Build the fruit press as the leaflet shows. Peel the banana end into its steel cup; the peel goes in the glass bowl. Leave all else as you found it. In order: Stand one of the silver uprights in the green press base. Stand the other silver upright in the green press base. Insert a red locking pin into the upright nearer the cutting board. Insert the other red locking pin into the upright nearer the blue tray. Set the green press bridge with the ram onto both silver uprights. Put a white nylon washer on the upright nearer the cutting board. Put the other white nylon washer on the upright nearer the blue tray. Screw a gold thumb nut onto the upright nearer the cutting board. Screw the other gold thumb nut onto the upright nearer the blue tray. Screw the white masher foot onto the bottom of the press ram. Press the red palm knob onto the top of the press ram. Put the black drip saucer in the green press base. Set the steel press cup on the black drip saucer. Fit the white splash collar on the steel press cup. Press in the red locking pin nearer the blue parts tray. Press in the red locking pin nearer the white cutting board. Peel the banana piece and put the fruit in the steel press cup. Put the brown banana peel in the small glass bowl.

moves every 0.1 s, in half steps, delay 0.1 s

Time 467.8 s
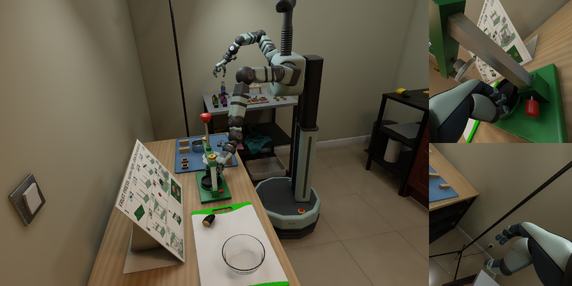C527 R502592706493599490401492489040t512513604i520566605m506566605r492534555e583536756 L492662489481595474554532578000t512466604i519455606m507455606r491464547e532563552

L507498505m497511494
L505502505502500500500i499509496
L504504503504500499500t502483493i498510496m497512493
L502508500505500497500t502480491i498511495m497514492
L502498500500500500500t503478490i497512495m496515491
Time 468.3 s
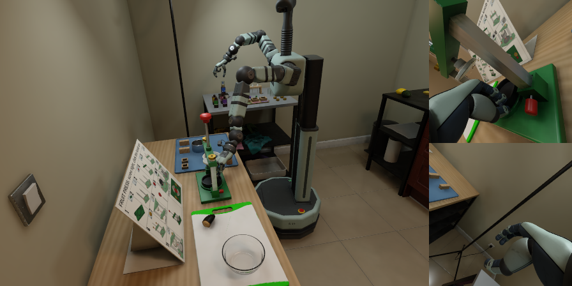C527 R502592706493599490401492489040t512513604i520566605m506566605r492534555e583536756 L493662490482595476554530579000t512466604i520455606m505454606r491464547e532563551

hold
hold
hold
hold
hold
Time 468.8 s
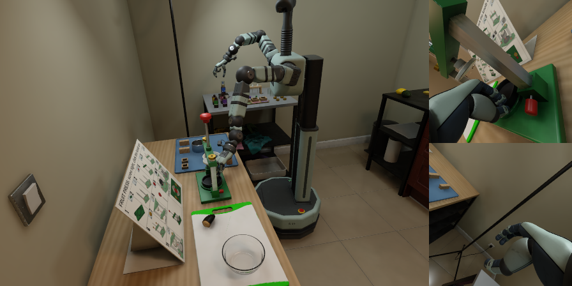C527 R502592706493599490401492489040t512513604i520566605m506566605r492534555e583536756 L493662490481595475554531578000t512466604i518455606m507455606r491464547e532563552

L504498501504500499500t502485494i500509496m498512493
L502500498511500494500
L501500496514500490500i499508497m499511494
L503502496516500488500t504481492
L504502499514500490500t505478490i497509496m503511494
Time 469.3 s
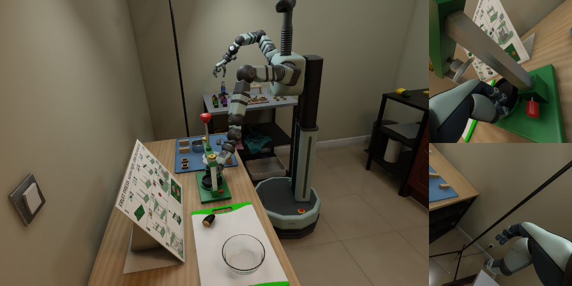C527 R502592706493599490401492489040t512513604i520566605m506566605r492534555e583536756 L492662490487598484555521581000t511468604i520456606m502455605r491464547e533561550

Lt505476489i497511495m502513493
hold
Lm501513492
Lm498514492
Lt501488496i499506498m498507496
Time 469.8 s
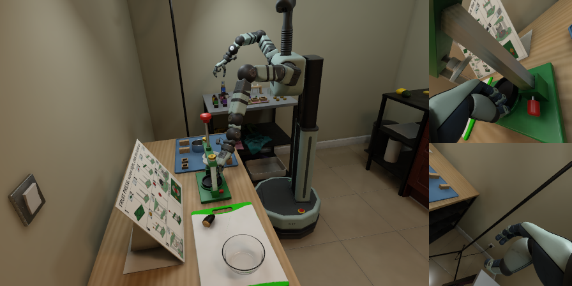C527 R502592706493599490401492489040t512513604i520566605m506566605r492534555e583536756 L493662489489599487556517581000t512466604i519456605m506455606r491464547e534561549

Lt499500500i501500500m500501500
Lt500501500i500499500m501500500
Lt500501500m501500500
Lt500501499i499500499m500500499
Li499499499m499499499
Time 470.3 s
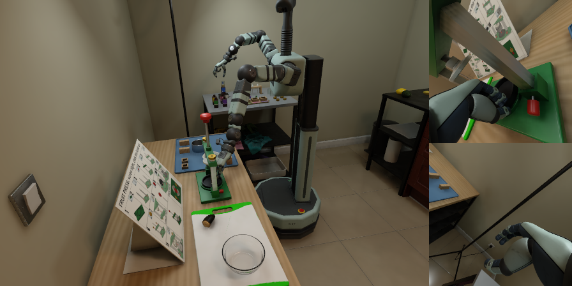C527 R502592706493599490401492489040t512513604i520566605m506566605r492534555e583536756 L493662489489599487556517581003t512469604i519453606m507453606r491464547e534561549

Lt500505500i500495500m500495499
Lt500510501i500490500m500490499r500501504
L502498500t501510501m499491499r500503505
Lt501505500i500495500m499495500r500502506
Lm499499500r500501505
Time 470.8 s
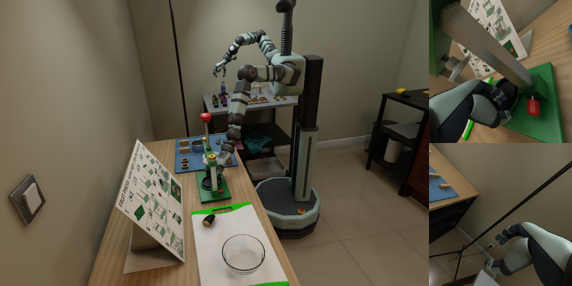C527 R502592706493599490401492489040t512513604i520566605m506566605r492534555e583536756 L493662489489599487556517581021t512478604i519444605m506444605r492466551e534561549

Lt500499500i501500500
Lm500501500r500500502
hold
Lr500500501
hold
L502492502
L504480503
L511470510
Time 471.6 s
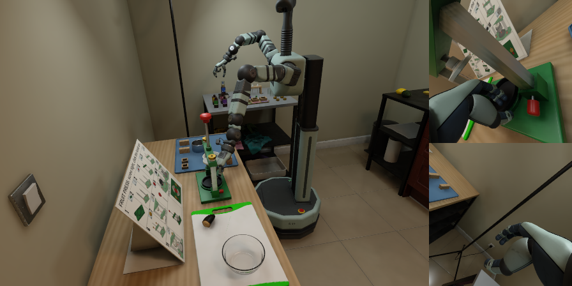C527 R502592706493599490401492489040t512513604i520566605m506566605r492534555e583536756 L493662489489599487556517581020t513477604i520444605m505444605r492466555e534559549

L519468521
L527468536
L537466550
L542462557
L542462555
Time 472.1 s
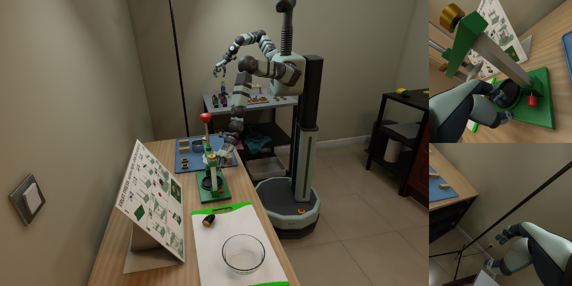C527 R502592706493599491401492489040t512513604i520566605m506566605r492534555e583536756 L499653498489599487556517581020t513477604i520444605m505444605r492466555e536547554

L532470539
L517484519
hold
hold
hold
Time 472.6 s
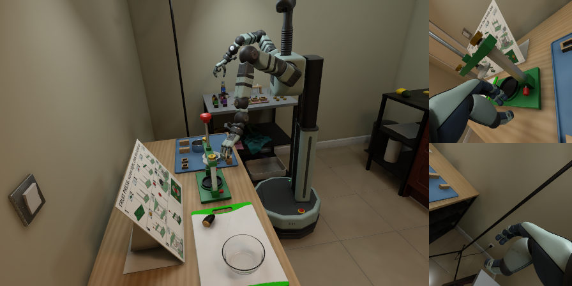C527 R502592706493599490401492489040t512513604i520566605m506566605r492534555e583536756 L503648505489599487556517581020t513477604i520444605m505444605r492466555e537541557

hold
Lt500502500i500497500m500499500
Lt500514502i500483500m500490501r500500505
Lt499534498i499464495m500472499r499494523
Lt498545490i498458490m499459493r497460541
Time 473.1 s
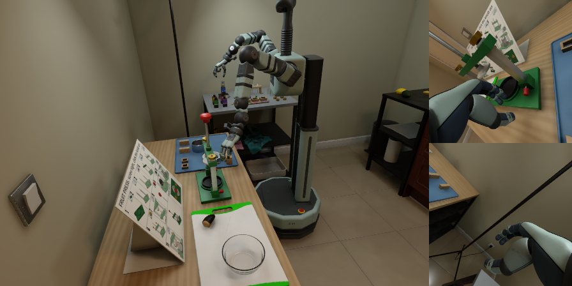C527 R502592706493599490401492489040t512513604i520566605m506566605r492534555e583536756 L503649505489599487556517581047t512491606i520427605m506434606r492467563e537541557

Lt499540484i497464486m498457486r496436531
Lt499525485i498478487r497431508
Lt502511490m499485491r501461494
Lr502482492
Li500499499r502492495
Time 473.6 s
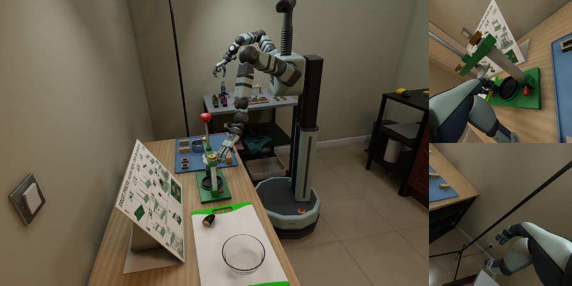C527 R502592706493599490401492489040t512513604i520566605m506566605r492534555e583536756 L503649505489599487556517581080t513531589i518390589m504390591r489393590e537541557

L506496517501498504500t500497503i500504504m500504504r501501502
L513492545507496509500t500493506i500507506m500508506r500507507
L515490573513494518500t500490508i500510508m500511508r500511509
L512490593516492525500t500490508i500511508m500511508
L502492604520492527500t500493505i500506504m500505503r500505503
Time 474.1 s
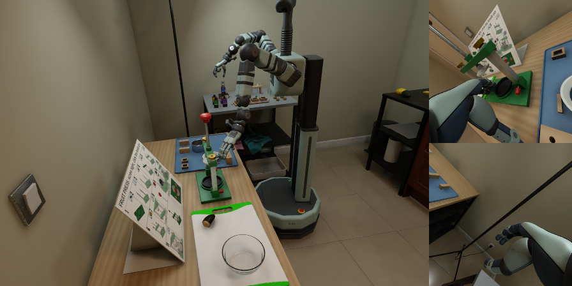C527 R502592706493599490401492489040t512513604i520566605m506566605r492534555e583536756 L505647518478597494550516585080t513522597i518400598m504400599r490401597e538537559

L488492605520492529500t500495503i500505503m500504503r500503502
L476496604522490530500t500499501i500503501m500501500
L467500600522490530500t500499499i500507503m500505502
L455502594524490530500t500503498i500501501m500501501r500501500
L444506589522490530500t500499500
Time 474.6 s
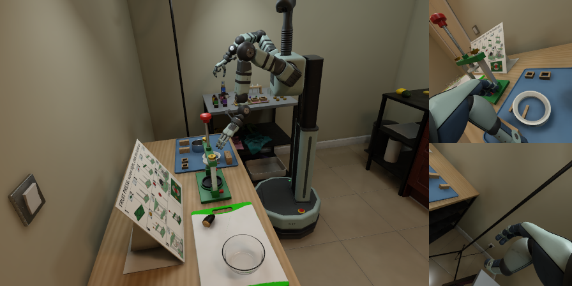C527 R502592706493599490401492489040t512513604i520566605m506566605r492534555e583536756 L496646545453588509540512591080t513518599i517407602m504406602r490404599e534539568

L435508581522490530500t500496502i500501500m500501500
L428508576522492530500t500485505i500508503m500505501
L423508567520492529500t499500500i500499499m500499499
L416512560518492527500t500503499
L418512548517492523500i500495498
